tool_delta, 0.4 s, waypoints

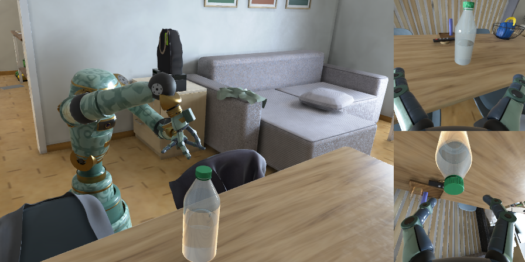R 7 358 775, 47 86 -18, 36 0 93, 60, tips 0 -36 96, 0 35 97. L -20 479 1018, 29 16 -94, -96 0 -29, 83, tips 0 69 83, 0 -68 84. Camera 656, 2 37 93, 100 -4 0

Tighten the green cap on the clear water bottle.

R515512460500500500501t500499500i500501500 L500500500i500499498
